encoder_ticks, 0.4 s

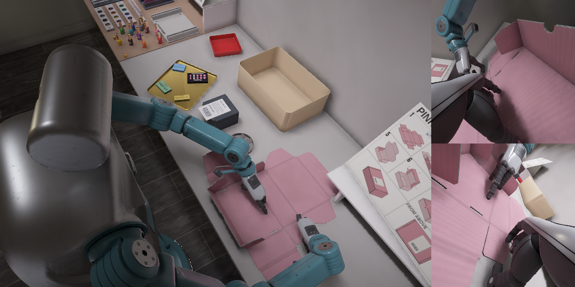R joints 43 30 -26 56 78 -64 -82, 570 -276 3, 17 3 -98, 33 94 8, 29, tips 16 17 107, 16 77 107, 6 44 74. L joints 58 4 -73 65 61 -47 -32, 494 -89 12, 13 1 -99, -15 99 -1, 76, tips 15 16 121, 15 -106 123, 6 -44 74. Torso joints 303. Base. Camera 135 -437 1030, 28 51 -81, 88 -48 1
2537,2388,1747,2690,2939,1319,1112,29,16,17,107,16,77,107,6,44,74,2703,2092,1214,2787,2745,1511,1682,76,15,16,121,15,-106,123,6,-44,74,303,0,0,2048

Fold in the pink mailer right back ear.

2547,2377,1746,2657,2940,1324,1090,30,17,15,107,16,77,107,6,44,75,2691,2089,1211,2760,2755,1524,1658,61,17,7,124,18,-90,127,6,-44,75,302,0,0,2048
